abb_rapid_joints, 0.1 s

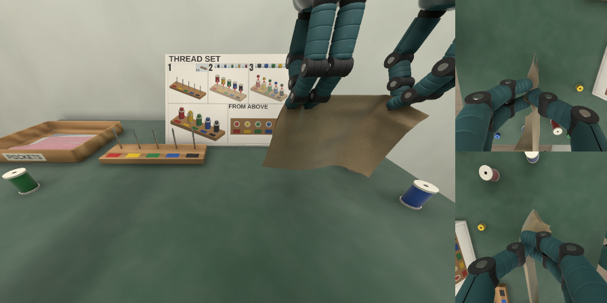R joints 86 72 -65 116 96 -89 -120, 419 -218 214, 6 2 -100, -100 -5 -6, 0, tips 0 -4 145, 12 -4 145, -12 4 148. L joints 112 26 -83 89 -77 81 88, 410 -79 213, 5 -1 -100, 100 5 4, 0, tips 0 4 142, 12 -6 145, -12 -7 145. Torso joints 481. Base. Head 3 32. Camera 198 5 258, 85 5 -53, 5 -100 0
T_ROB_R: MoveAbsJ [86.5,72.1,-64.8,116.0,96.0,-89.5,-119.5], vmax, fine, tool0;
T_ROB_R: g_MoveTo 0.0;
T_ROB_R: Set_thumb [0.0,-4.2,145.1];
T_ROB_R: Set_index [11.5,-4.3,144.6];
T_ROB_R: Set_middle [-11.5,3.9,148.0];
T_ROB_L: MoveAbsJ [112.1,25.9,-83.3,88.8,-77.0,80.9,87.6], vmax, fine, tool0;
T_ROB_L: g_MoveTo 0.0;
T_ROB_L: Set_thumb [0.0,3.9,141.7];
T_ROB_L: Set_index [11.5,-6.4,144.7];
T_ROB_L: Set_middle [-11.5,-7.3,144.7];
Set_torso [481.5];
Set_base [0.0,0.0,0.0];
Set_head [3.1,32.1];

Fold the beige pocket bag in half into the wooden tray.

T_ROB_R: MoveAbsJ [86.6,71.9,-64.8,116.0,95.9,-89.6,-119.4], vmax, fine, tool0;
T_ROB_R: Set_thumb [0.0,20.5,129.5];
T_ROB_R: Set_index [11.5,-19.7,135.5];
T_ROB_R: Set_middle [-11.5,-19.8,135.3];
T_ROB_L: MoveAbsJ [112.1,26.2,-83.3,89.1,-77.1,80.9,87.6], vmax, fine, tool0;
T_ROB_L: Set_thumb [0.0,-12.1,132.4];
T_ROB_L: Set_index [11.5,8.2,137.6];
T_ROB_L: Set_middle [-11.5,7.4,137.7];
Set_base [0.0,5.0,0.0];
